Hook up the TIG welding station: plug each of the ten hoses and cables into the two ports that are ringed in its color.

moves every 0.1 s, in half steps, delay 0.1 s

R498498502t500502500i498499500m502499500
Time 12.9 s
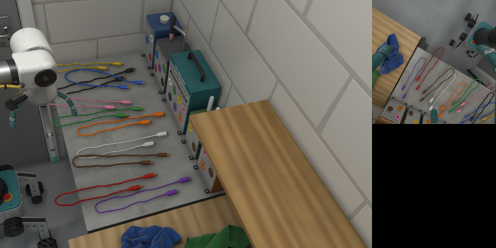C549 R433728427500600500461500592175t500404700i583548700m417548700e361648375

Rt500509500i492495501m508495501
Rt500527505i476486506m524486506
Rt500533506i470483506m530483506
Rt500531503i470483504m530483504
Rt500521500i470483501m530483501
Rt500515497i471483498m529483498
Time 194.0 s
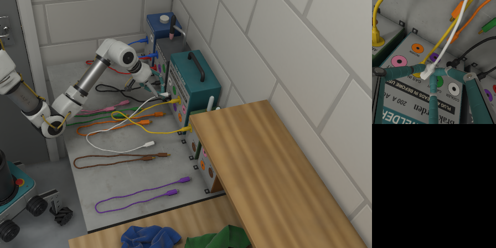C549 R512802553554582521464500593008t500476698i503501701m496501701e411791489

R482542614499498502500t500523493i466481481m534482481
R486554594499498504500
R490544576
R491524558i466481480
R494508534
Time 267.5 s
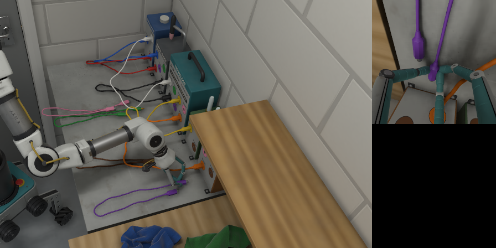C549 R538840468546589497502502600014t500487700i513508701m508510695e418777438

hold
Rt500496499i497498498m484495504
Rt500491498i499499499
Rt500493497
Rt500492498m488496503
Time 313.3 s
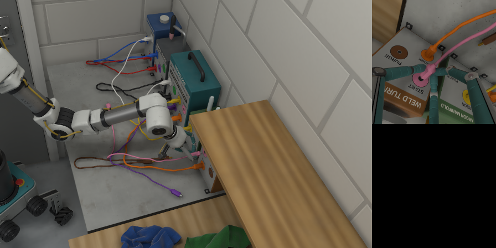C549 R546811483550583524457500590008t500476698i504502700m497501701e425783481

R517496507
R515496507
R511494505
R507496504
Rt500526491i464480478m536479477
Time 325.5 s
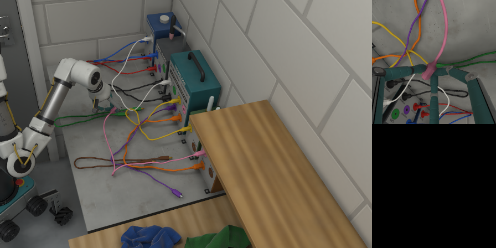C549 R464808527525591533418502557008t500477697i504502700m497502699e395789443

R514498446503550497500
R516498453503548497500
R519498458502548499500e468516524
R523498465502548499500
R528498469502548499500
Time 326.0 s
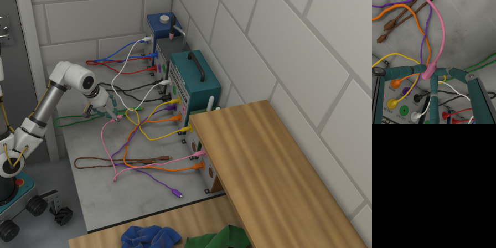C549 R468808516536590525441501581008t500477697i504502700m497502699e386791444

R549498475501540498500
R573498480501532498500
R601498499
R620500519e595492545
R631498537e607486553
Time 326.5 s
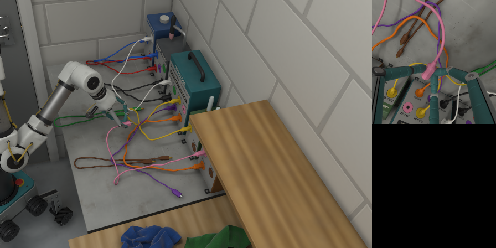C549 R480808511542589516464500593008t500477697i504502700m497502699e390793451

R634498549
R633498552
R628498553
R614498553
R598498557
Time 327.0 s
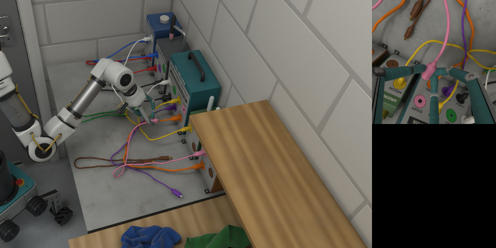C549 R506809520542590515465500594008t500477697i504502700m497502699e411789462

R575498562e562474556
R560498566e551478559
R546500564
R535500557
R522498538
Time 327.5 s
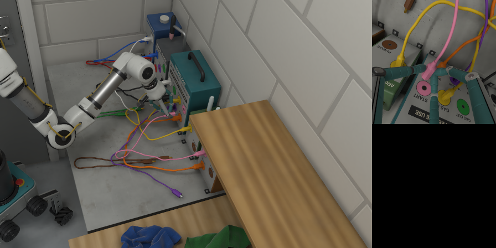C549 R523810532542589515465500594008t500477697i504502700m497502699e424784474

hold
hold
hold
hold
R508498502500502500500
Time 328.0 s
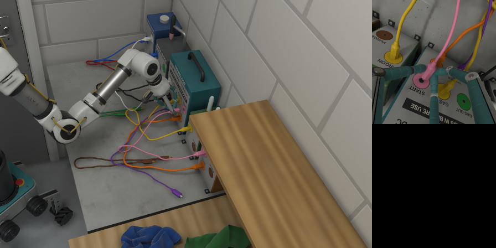C549 R526810537543589515465501594008t500477697i504502700m497502699e427782477

R516498503499502502500
R522498504
R519498506
R515496507
R509496505
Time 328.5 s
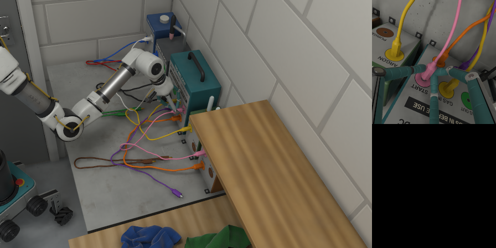C549 R529810538542590515466500594008t500477697i504502700m497502699e429781479

R507496504m540476473
hold
hold
hold
hold
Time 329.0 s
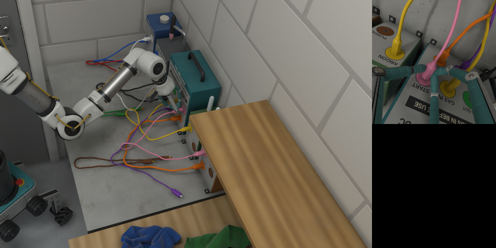C549 R530810538542590514466501594008t500477697i505502700m498502699e430780480

hold
R503496503502500494500t500542481i446469458m551470460
R507496506503500489500t500545479i443468454m553468456
R510496509506500487500m553468456
R511496512507500485500i442467453m553468456
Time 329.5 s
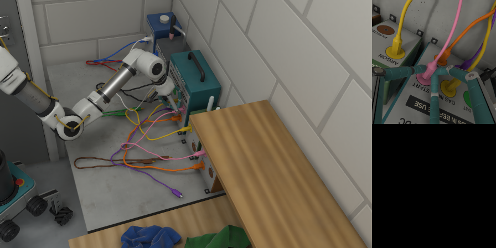C549 R531810538544588515466501594007t500478696i505502700m500502698e430780479

R514494515t500543481
R516494515
Rm549468457
Ri437468452m547468458
R505498510
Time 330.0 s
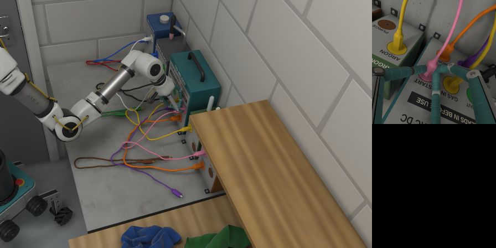C549 R533810539548586516467501595012t500479696i511501701m506502697e428781479

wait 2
R500498506
R494500505
R491500503
R487500502
hold
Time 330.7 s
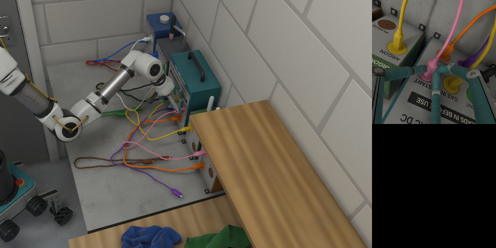C549 R533810539549586516467501595012t500479696i510501701m506502697e428781479

hold
hold
hold
Rt500486500i494501497m489502502
Rt500481500i497503499m487502503
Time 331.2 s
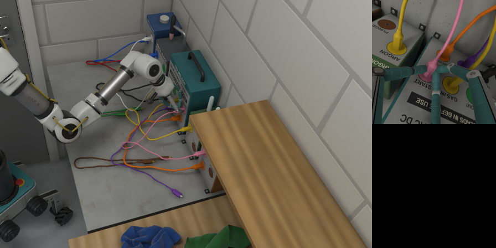C549 R533810539549585517467501594012t500479696i510501701m505502697e427782478

Rt500481500
Rm493504502
Rt500504501m491506502
Rt500510501m490507502
Rt500510500m488507502
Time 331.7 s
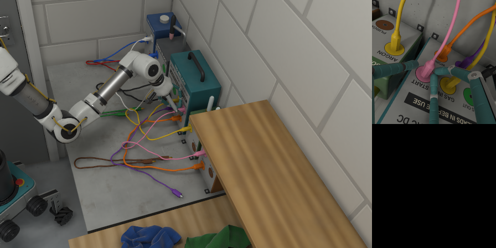C549 R531810539549586517466500594021t500465697i507504700m494505699e427782478

Rm487506503
Rm487504503
Rm487502503
Rm487501503
Rm488499503
Rm489498503
Rm491497502
R502492501m492497501
R498474501m493497500
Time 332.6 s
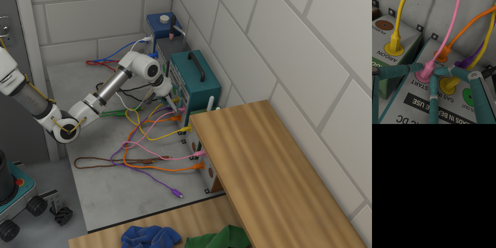C549 R531810540549585518466500594019t500470696i507504700m491504701e427782477

R491448503t500501500m494498500
R478416512499502502500m495500499
R460396521499504502500m497504500e523484536
R430402537499506504500m502506499
R403424552498508506500t500497502m504503500
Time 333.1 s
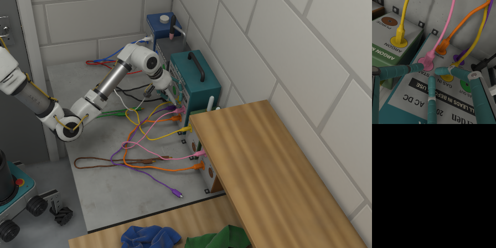C549 R529800541549586517467500594021t500471696i507504700m487503700e429781480

R381452562498508506500t500496502m504500500
R370472570498508506500t500495502m502498500
R366488570498508506500
R364494572498508506500t500498501e447524557
R364500572498508506500t500499501e442524560
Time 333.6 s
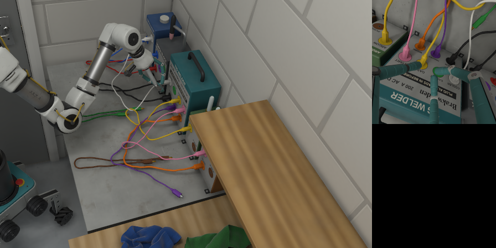C549 R507791553547587514472500596022t500466698i507504700m492505699e424783490

R368510571498508506500
R388542560498508506500
R415580546498508506500
R446616528498508506500
R471636512499508504500
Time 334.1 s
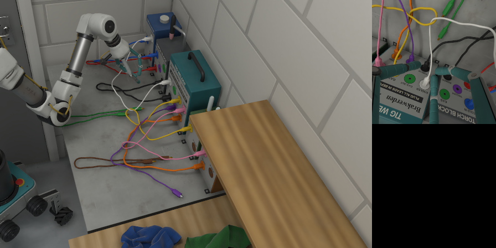C549 R483796566544589510477500597023t500465699i507504700m492505699e412788499

R488642505501508504500
R496638501501506504500
R496616499501506504500
R496590499
R496554499
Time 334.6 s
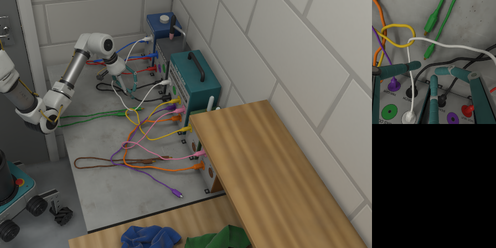C549 R480823567542591507482500598023t500465699i507504700m492505699e403793493

R498526499
hold
hold
hold
hold
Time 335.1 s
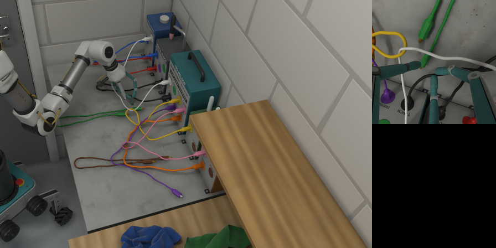C549 R480830567541591507483500599023t500465699i507504700m492505699e402794491

R493514496
R490530493501498498500
R494538492
R504534493
R518522495501498498500
R528512498
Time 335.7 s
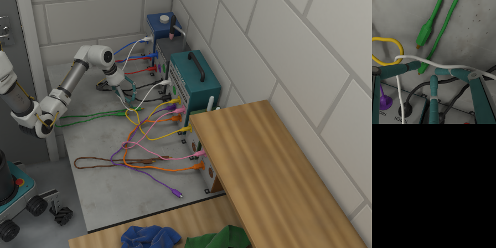C549 R480836566542591508482500598023t500465699i507504700m492505699e400794488

R527508500
R519510499
R510520501
R504526499
R500522500
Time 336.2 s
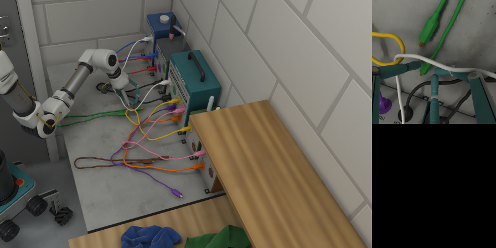C549 R484839566542590508481500598021t500465699i507504700m495505698e402794488

hold
hold
Ri501500500
Ri502500500
Ri503500500
Rt500503500i499499500m500499501
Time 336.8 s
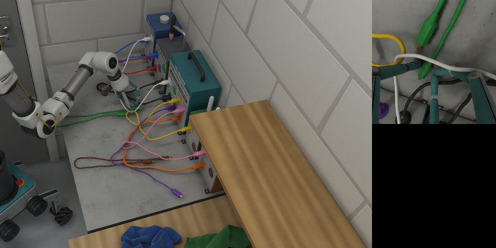C549 R485842566542590508481500598020t500465699i506504699m494505699e402794488

R499498496t500505500i497498501m502498501
R500498492t500505500m502497501
R502498488t500505500i497498500m504497500
R502500488t500505500i495497500m505497500
Rt500505500m506497499
Rt500505500i494497500m506497499
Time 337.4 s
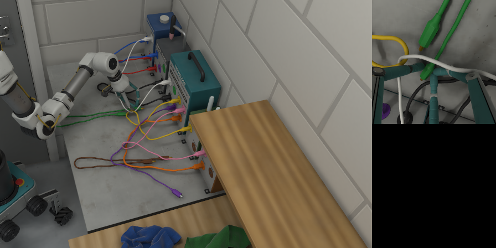C549 R485842565542590508481500598012t500473699i504502700m495503701e402794487

Rt500501500i496498499m505497498
R499500498t500513496i481489491m520489490
R496492501t500526491i467481481m535480480
R488480505t500534487i458476472m544476471
R482468511t500529489i461478475m540478475
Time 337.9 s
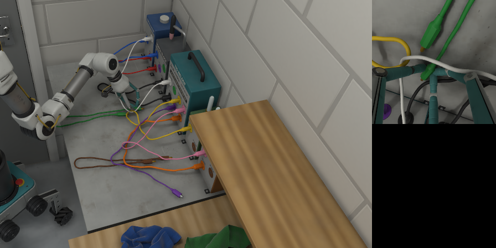C549 R485842564542590508481500598008t500477699i503501701m496501701e402794486

R479460515t500522493i468482482m532482482
R482460511
R488462507
R493472502
hold
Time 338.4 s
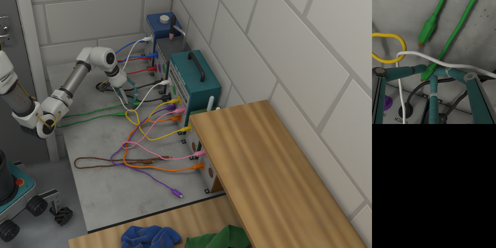C549 R482836566542590508482500598007t500478698i503502701m496502701e402794488

hold
hold
hold
R499474502501498498500
R502452507
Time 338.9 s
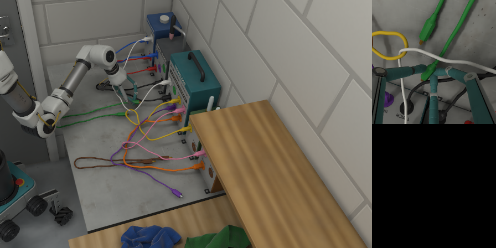C549 R482834566542590508482500598007t500478698i503502701m496502701e402794489

R506420514502496494500
R509396519500494492500e526486533
R510378524501492490500
R511368526501492490500t500523492i466481480m534481480
R513366527503492490500t500526491i463479477m538479477
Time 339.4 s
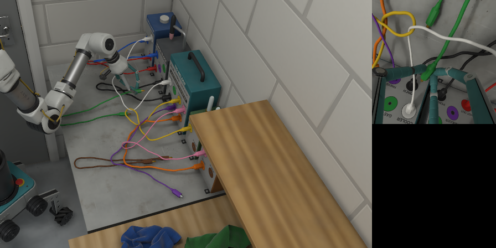C549 R484817570546588510478500598007t500478698i503502701m496502701e406792493

R515368532502492492500t500530489i459477473m541477473
R527388550502486494500t500531488i458476472m543476472
R539416570501478496500
R551464586499474502500
R556510592498476508500t500530489
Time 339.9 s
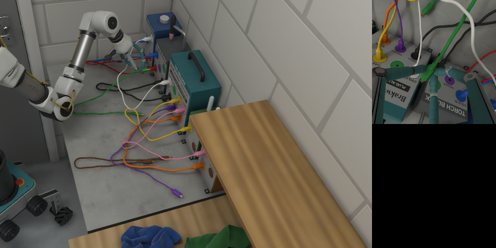C549 R490795580548586516469500595006t500479697i503502700m497502700e415786503

R549552580497482511500
R539576564495490515500
R532572545496496513500
R528554533497498511500
R519530520
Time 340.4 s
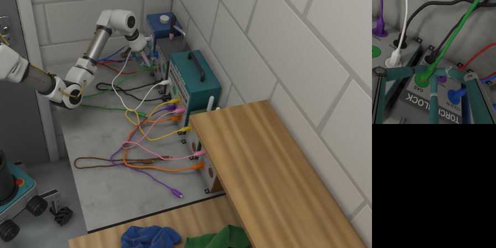C549 R499806594539590517460500592006t500479698i503502700m497502700e422778513

Rt500527490i461478475m539477475
R501504502t500521494i469482482m532481482
hold
hold
hold
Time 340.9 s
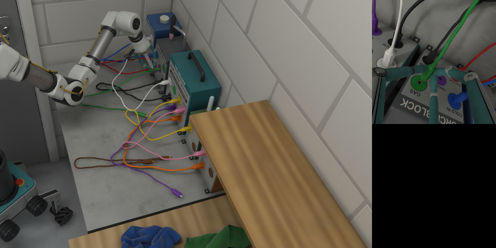C549 R501809596537591517460500592007t500478698i503502701m497502701e424776515

R506496502499500504500
R515496505496500507500
R519494508
R517496507
R513496506
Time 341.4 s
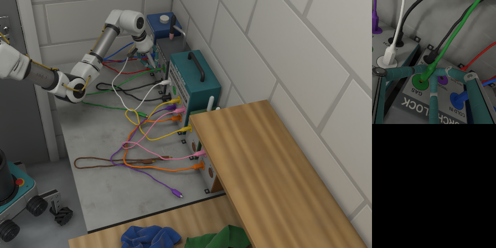C549 R503809596534593515460500592007t500478698i503502701m496502701e426774517

R511496503
hold
Rt500523492i466481480m534481480
Rt500527491i462479477m537479477
Rt500530489i459477474m541477474
Rt500531488i457476472m542476472
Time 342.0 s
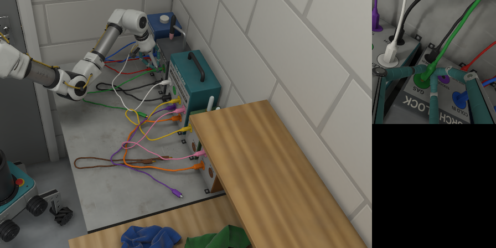C549 R504809597534593515460500592007t500478698i504501701m497502700e427772518

hold
R501496502502500499500t500536485i452473465m548472465
R505496504505500491500t500543480i444468455m555468455
R509496505510500482500t500544480i443468454m556467454
R513496506511500476500t500544480
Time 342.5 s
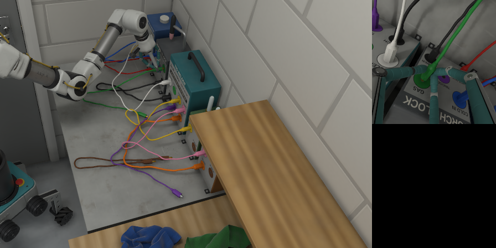C549 R505809597534593515460500592006t500479697i503502700m498502700e427772518

R512496508512500474500i443467453m557466453
R516492509508500480500
R522492511
hold
hold
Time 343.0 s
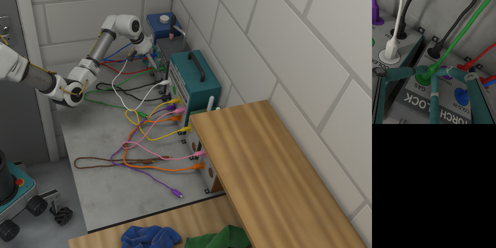C549 R506809598546587520461500592006t500481696i505502701m499503700e424776513

Rm554466454
hold
hold
R503494505
R497494503
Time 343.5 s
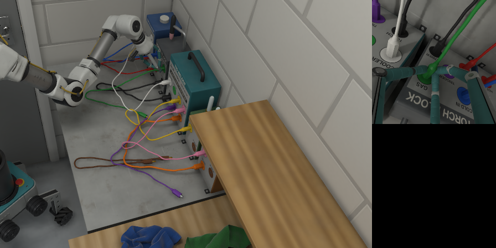C549 R508809598546586520461500592007t500480697i507502701m501503700e425776514

R494496500
R490496499
hold
hold
hold
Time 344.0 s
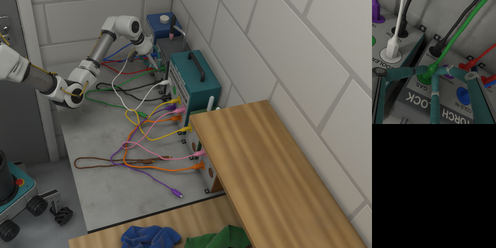C549 R507809598547586520461500592006t500481697i506502701m500503700e424777513

hold
Rt500482500i496499497m498498498
Ri501502499m492501500
Rt500481500
Rt500489501
